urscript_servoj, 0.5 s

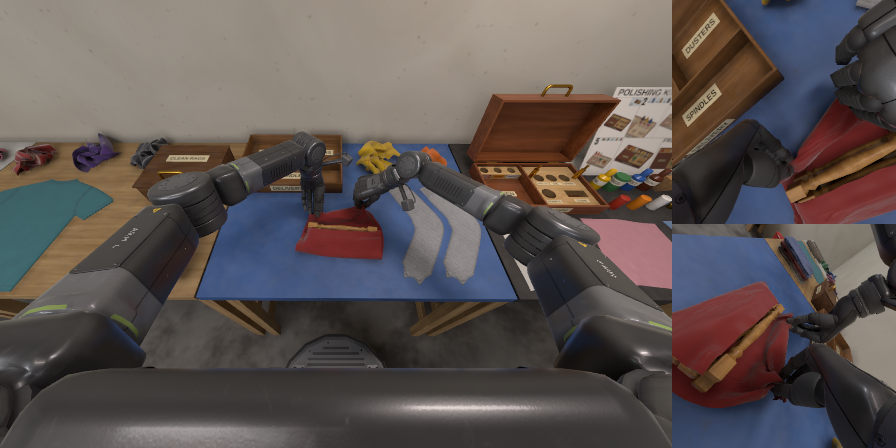R joints 61 30 -72 72 92 -53 -65, 548 -94 51, 22 0 -97, 1 100 0, 0, tips 17 44 125, 21 58 125, 3 50 127, -12 47 122, -27 48 110. L joints 71 9 -84 51 74 -81 41, 523 57 44, -61 1 -79, -79 1 61, 0, tips 14 -39 125, 22 -51 126, 3 -51 126, -12 -47 121, -27 -49 110. Torso joints 362. Base. Head 0 54. Camera 69 -1 624, 57 0 -82, 0 -100 0
servoj([1.0641, 0.5267, -1.2603, 1.2496, 1.5976, -0.9276, -1.1354]) # right
rq_move(255) # right
set_thumb([0.017, 0.044, 0.125]) # right
set_index([0.021, 0.058, 0.125]) # right
set_middle([0.003, 0.050, 0.127]) # right
set_ring([-0.012, 0.047, 0.122]) # right
set_little([-0.027, 0.048, 0.110]) # right
servoj([1.2471, 0.1610, -1.4652, 0.8843, 1.2896, -1.4084, 0.7152]) # left
rq_move(255) # left
set_thumb([0.014, -0.039, 0.125]) # left
set_index([0.022, -0.051, 0.126]) # left
set_middle([0.003, -0.051, 0.126]) # left
set_ring([-0.012, -0.047, 0.121]) # left
set_little([-0.027, -0.049, 0.110]) # left
set_torso([0.362])
set_base([0.000, 0.000, 0.0000])
set_head([0.0001, 0.9506])

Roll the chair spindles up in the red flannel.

servoj([1.0651, 0.5259, -1.2601, 1.2498, 1.5975, -0.9283, -1.1349]) # right
set_thumb([0.017, 0.067, 0.116]) # right
set_index([0.020, 0.047, 0.121]) # right
set_middle([0.005, 0.041, 0.122]) # right
servoj([1.2482, 0.1178, -1.4545, 0.7860, 1.3166, -1.4337, 0.6555]) # left
set_thumb([0.017, -0.060, 0.118]) # left
set_index([0.020, -0.038, 0.121]) # left
set_middle([0.004, -0.044, 0.123]) # left
set_base([0.000, 0.000, -0.0001])
